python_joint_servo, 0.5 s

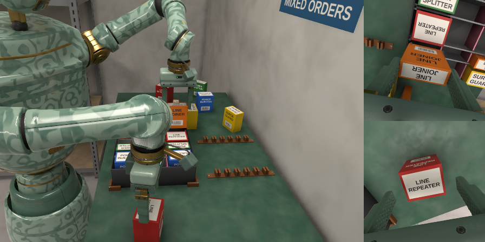R joints 105 9 -90 59 -124 112 -14, 620 -61 119, 0 0 -100, 46 -89 0, 92. L joints -30 132 46 114 141 -88 27, 468 262 180, 0 1 -100, -76 -65 -1, 69. Torso joints 229. Base. Camera 892 -378 558, -46 74 -49, 83 55 5
right.servo_j([1.837, 0.163, -1.573, 1.036, -2.171, 1.947, -0.241])
right.gripper.move(0.092)
left.servo_j([-0.526, 2.309, 0.798, 1.985, 2.464, -1.544, 0.476])
left.gripper.move(0.069)
torso.move(0.229)
base.move(0.000, 0.000, 0.000)

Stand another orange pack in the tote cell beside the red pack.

right.servo_j([1.799, 0.167, -1.574, 1.051, -2.181, 1.911, -0.213])
left.servo_j([-0.537, 2.290, 0.792, 2.008, 2.435, -1.517, 0.475])
left.gripper.move(0.064)
